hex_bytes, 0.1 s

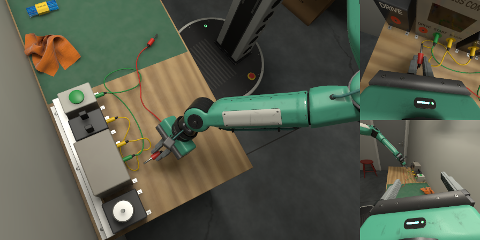R -208 489 924, 10 8 -99, -92 -38 -12, 110. L 26 834 159, -48 80 -34, -58 0 82, 15. Base. Camera 1706, 10 95 30, 99 -11 0

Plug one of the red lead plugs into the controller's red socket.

80080080080080080000081F7D88847B4803857FFF800800800
